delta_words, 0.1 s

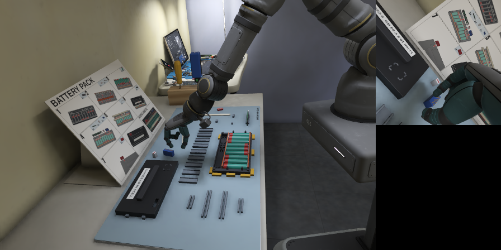R -83 421 716, -7 99 10, -98 -9 19, 13, tips 13 22 105, 13 58 105, 5 36 62. Base. Camera 481, -5 45 89, 99 12 0

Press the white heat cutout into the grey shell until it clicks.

R left 29 up 1 away 10 tipaway 1 ccw 27 tipright 2 close 3t500503499i500496499m500500500 B500500500
